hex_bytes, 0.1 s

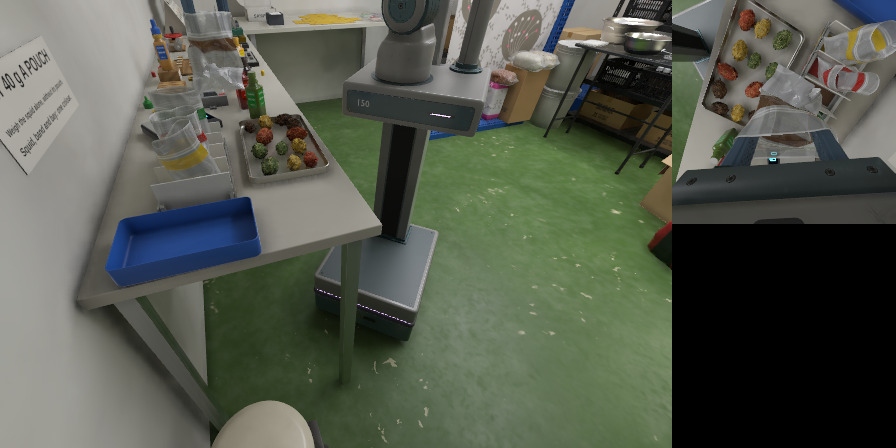R -262 114 753, 0 100 0, -62 0 -79, 63. Base. Camera 1236, 0 66 75, 100 0 0

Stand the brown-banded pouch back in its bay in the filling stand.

7C88A583383F77D8396BB800800800
